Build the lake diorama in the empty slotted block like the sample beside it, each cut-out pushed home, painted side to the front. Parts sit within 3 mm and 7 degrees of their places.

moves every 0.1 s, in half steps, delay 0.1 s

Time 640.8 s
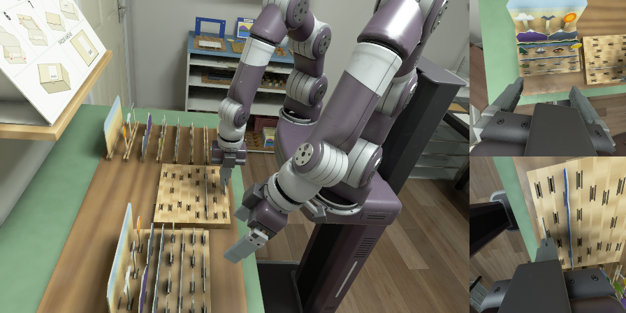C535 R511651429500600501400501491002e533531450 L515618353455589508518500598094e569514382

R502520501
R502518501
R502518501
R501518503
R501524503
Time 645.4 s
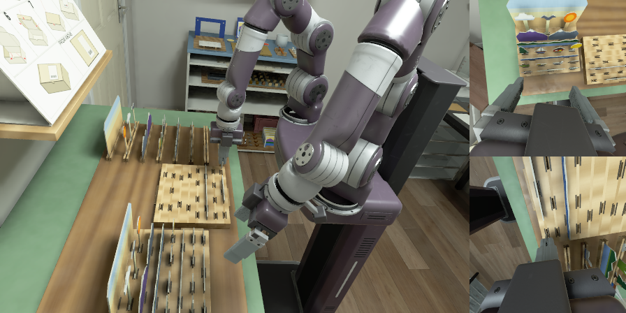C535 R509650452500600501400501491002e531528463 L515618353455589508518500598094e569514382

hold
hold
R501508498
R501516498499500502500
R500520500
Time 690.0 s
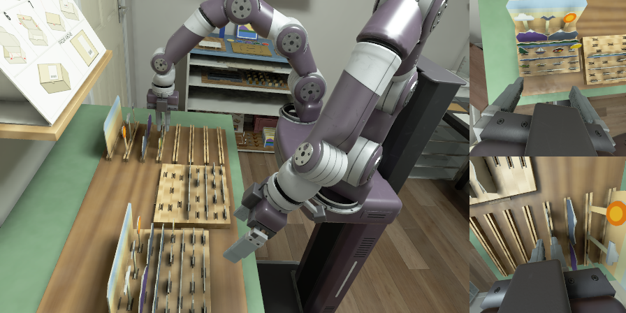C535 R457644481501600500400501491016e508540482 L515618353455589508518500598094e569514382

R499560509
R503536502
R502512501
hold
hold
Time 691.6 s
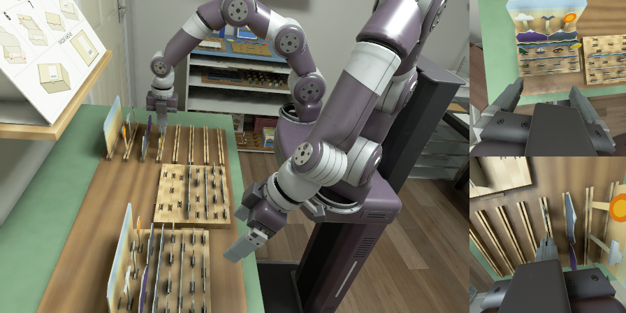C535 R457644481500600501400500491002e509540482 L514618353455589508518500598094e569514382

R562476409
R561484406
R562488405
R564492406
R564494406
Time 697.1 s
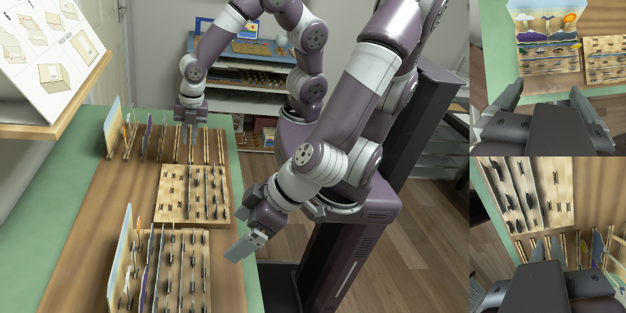C535 R480636457500600500400500491016e525527471 L515618353455589508518500598094e569514382

R451502604
R451502604
R451506604
R451506604
R452508602
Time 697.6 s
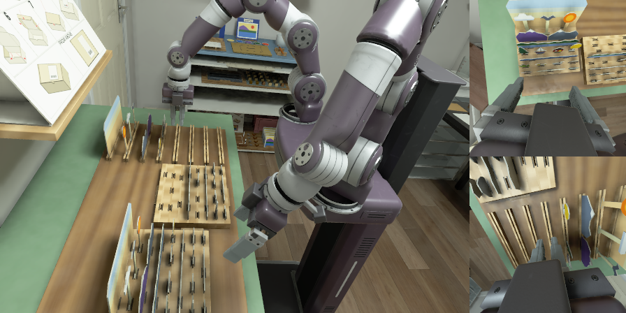C535 R468637483501600500400501491016e518531483 L515618353455589508518500598094e569514382

R452512602
R452516602
R454526596
R467550572
R482572543
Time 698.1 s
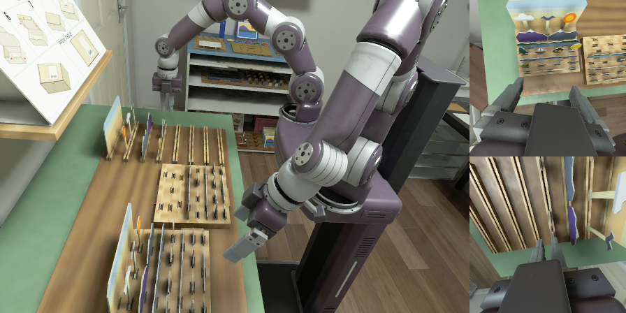C535 R455640509501600500400501491016e509541497 L515618353455589508518500598094e569514382

R492574519
R498560506
R502534501
R503512499
hold
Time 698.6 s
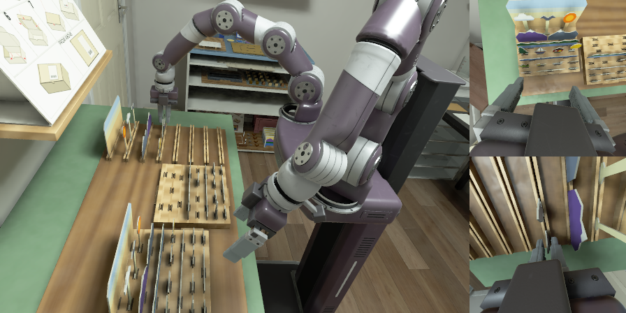C535 R452656515501600500400501491016e502552501 L514618353455589508518500598094e569514382

hold
hold
hold
R501498498
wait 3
R502498501500500500484
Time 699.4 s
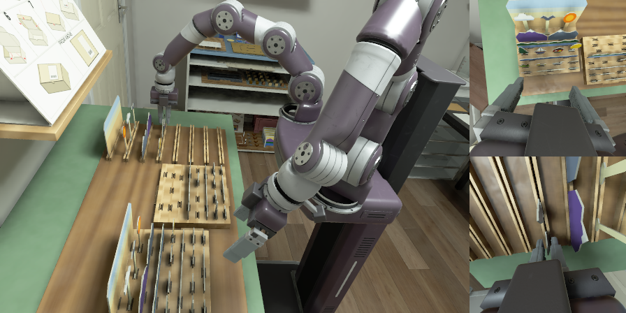C535 R452656515500600501400500491016e502552501 L515618353455589508518500598094e569514382

hold
hold
R501498498
R501486498
R501462498
R503432499
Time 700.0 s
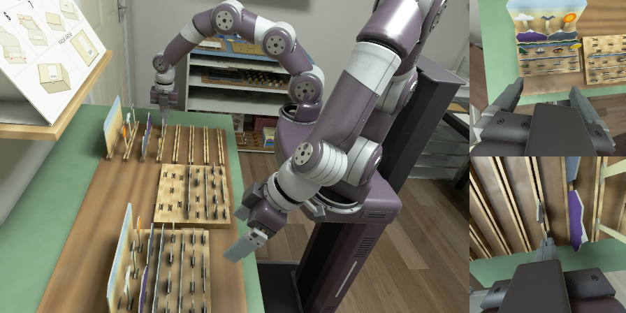C535 R452655514500600501400501491002e503552501 L514618353455589508518500598094e569514382

R503408499
R507398490
R512400474
R524418449
R535444420
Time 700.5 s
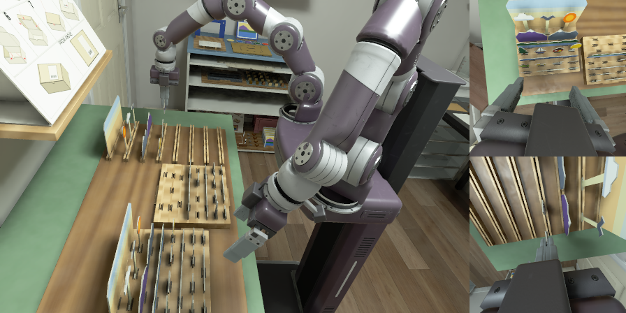C535 R453634512500600501400500491002e510539498 L515618353455589508518500598094e569514382

R542468403
R546482396
R547488395
R547492395
R547496395
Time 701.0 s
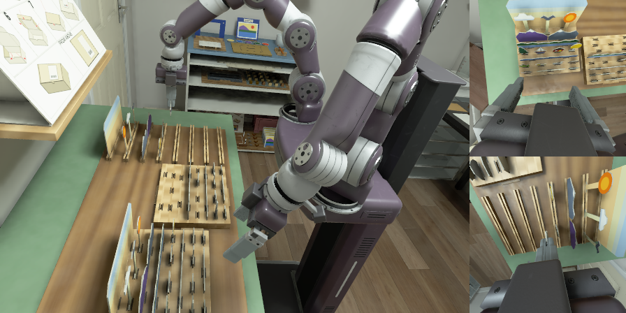C535 R463625489500600501400500491002e520528485 L514618353455589508518500598094e569514382

R547500395
R547502395
R546504396
R546508396
R547514395
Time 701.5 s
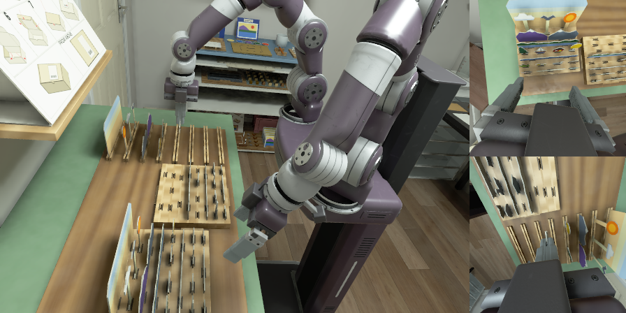C535 R474625462500600502400500491002e528524474 L515618353455589508518500598094e569514382

R547516395
R546520396
R547526399
R546532401
R540544409
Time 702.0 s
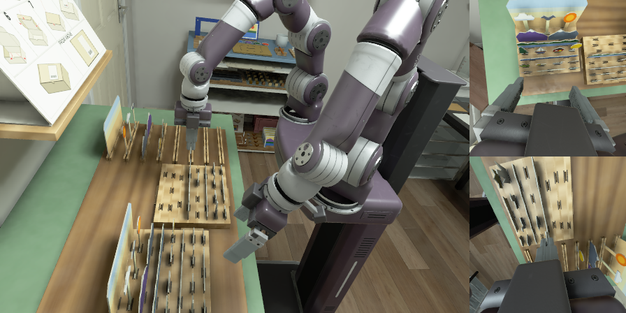C535 R486630435500600502400500491002e531526461 L515618353455589508518500598094e569514382

R535560420
R526566443
R515564474
R506548494
hold
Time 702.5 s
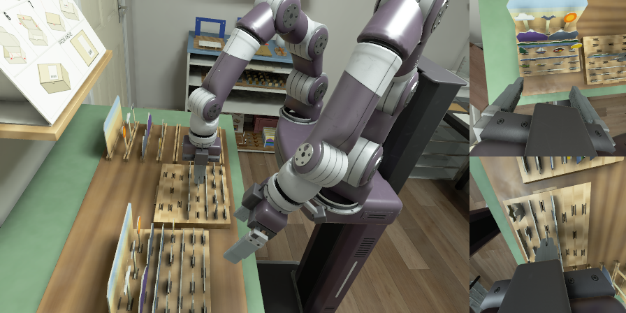C535 R493644418500600502400500491002e528535448 L515618353455589508518500598094e569514382

R502504501500500500500
hold
hold
R502508501
R502516501499498502500
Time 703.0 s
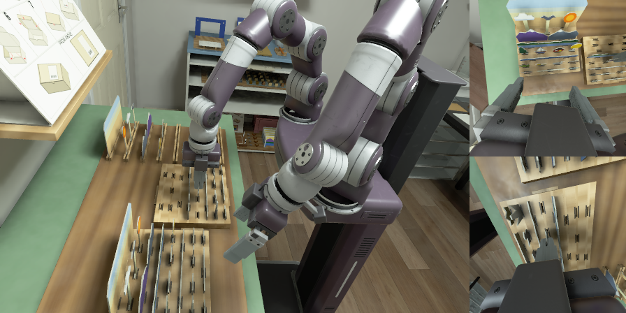C535 R493647418500600502400500491002e527537447 L515618353455589508518500598094e569514382

R502518501
R502516501
R502516501
R502520501
R502528501
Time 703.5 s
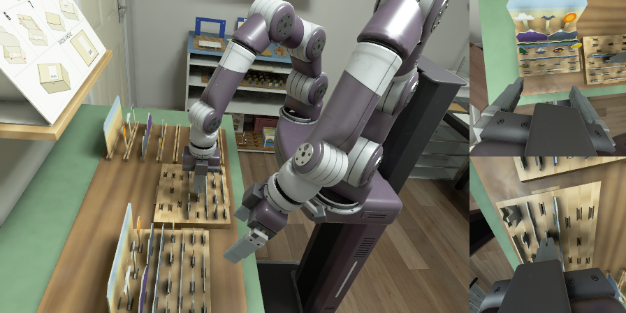C535 R494651418499600501401500490002e526539446 L515618353455589508518500598094e569514382

R502534501
R500520500
R502504501
hold
R502502501
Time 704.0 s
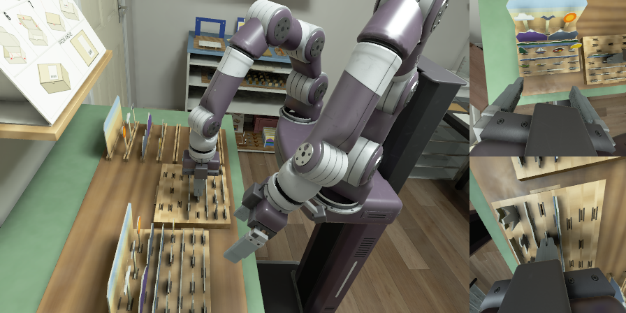C535 R494654418499600501401500490002e525541445 L515618353455589508518500598094e569514382

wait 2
R502502501500502500515
hold
R500502500
hold
R502486501
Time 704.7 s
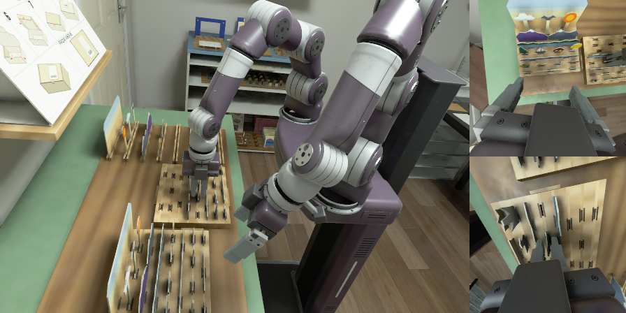C535 R493655418500600501400500491017e525541445 L515618353455589508518500598094e569514382

R503462502
R498438506
R493422514
R477428535
R456452564
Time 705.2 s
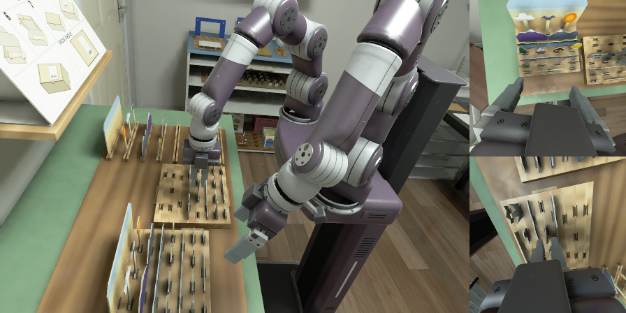C535 R493644419499600501400499491017e528534449 L515618353455589508518500598094e569514382

R441476583
R437488593
R434494593
R435498592
R437500593500500500500
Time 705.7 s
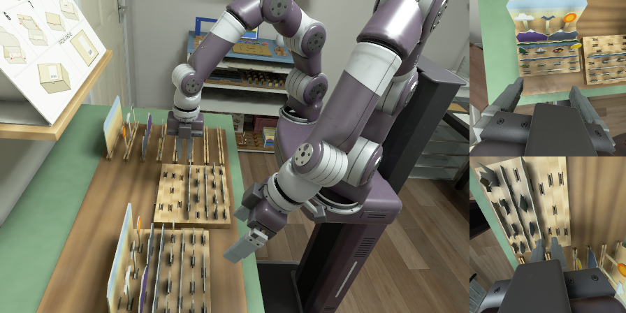C535 R478636438500600501400500491017e524531461 L515618353455589508518500598094e569514382

R437502593
R437508593
R435512592
R446528579
R463554557
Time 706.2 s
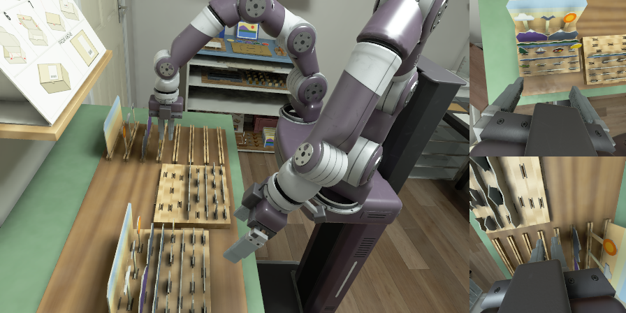C535 R462638461501600500400501491017e514536472 L515618353455589508518500598094e569514382

R480570530
R494566513
R499546504
R502520501
hold
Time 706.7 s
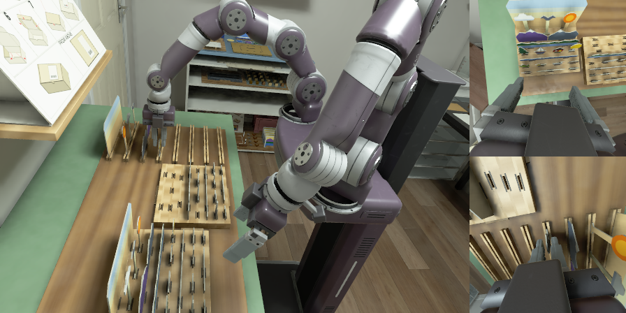C535 R456652469501600500400501491017e505546475 L514618353455589508518500598094e569514382

hold
hold
R502500501500500500484
hold
hold
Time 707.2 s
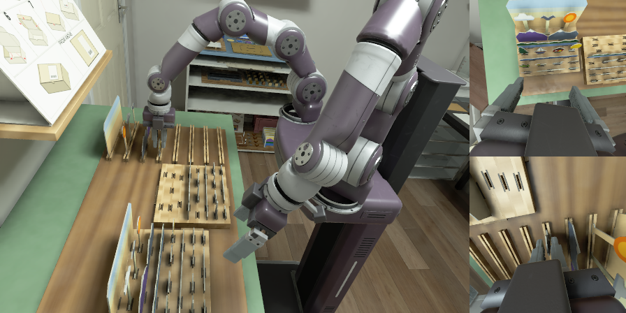C535 R456653469500600501400500491015e505546475 L514618353455589508518500598094e569514382

hold
R502484501
R503460499
R515436491
R540424479
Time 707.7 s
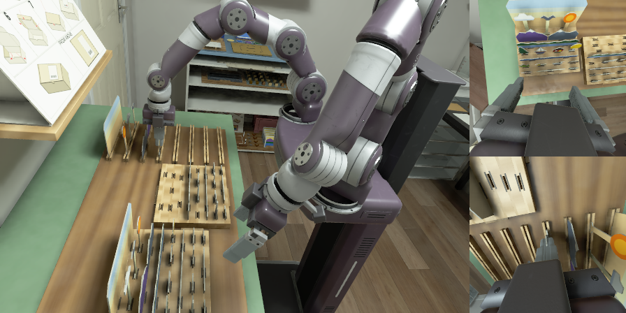C535 R456649469500600501400500491002e507544476 L514618353455589508518500598094e569514382

R566426464
R587440454
R597460446
R603476445
R595498450
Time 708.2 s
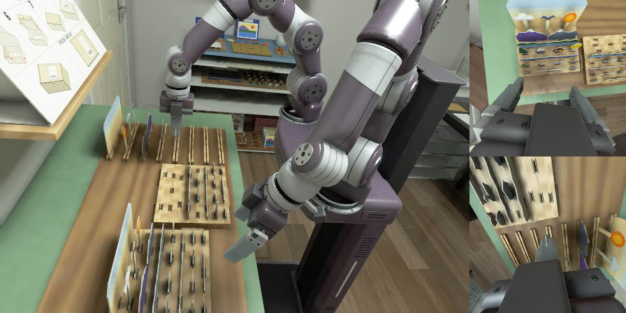C535 R473633460499600501400499491002e523529472 L515618353455589508518500598094e569514382

R582526458
R557548471
R529558485
R509548497
R503524502
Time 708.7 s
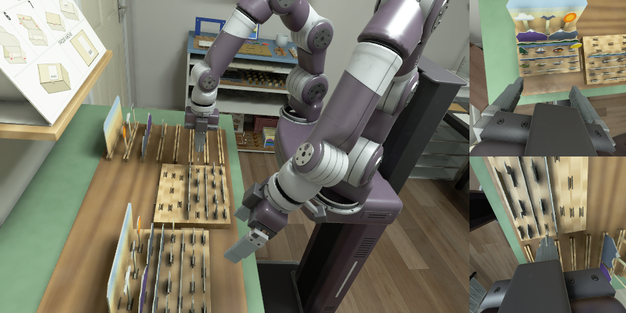C535 R490641450500600501400500491002e529528467 L515618353455589508518500598094e569514382

hold
hold
hold
R500506500
R500514500
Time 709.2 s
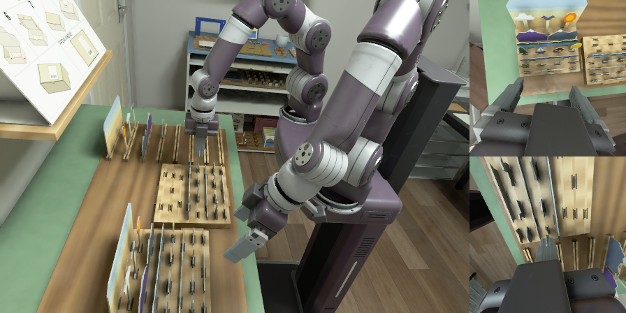C535 R491644451500600501400500491002e527529466 L515618353455589508518500598094e569514382

R500518500
R500518500
R502518501
R502520501
R502526501
